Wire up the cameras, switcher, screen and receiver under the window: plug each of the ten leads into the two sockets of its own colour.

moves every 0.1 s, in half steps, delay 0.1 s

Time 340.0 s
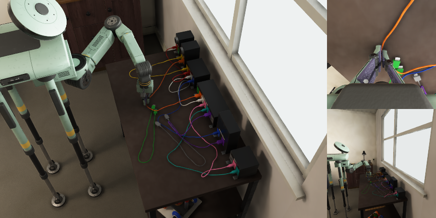C550 R465865570500600500599500488001e423797650

R502474502
R504452506
R506436510
R509434528
R510450550
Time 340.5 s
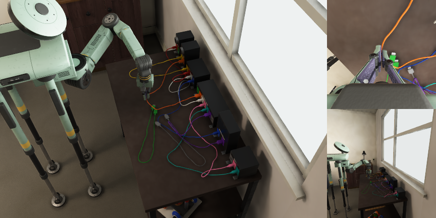C550 R466853571500600500599500488001e421793649

R509480568
R509510576
R509534572
R507548566
R504552550
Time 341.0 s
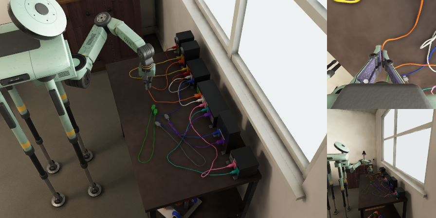C550 R468853589500600500599500488001e409796656

R501548532
R501536518
R500520510
R500510504
hold
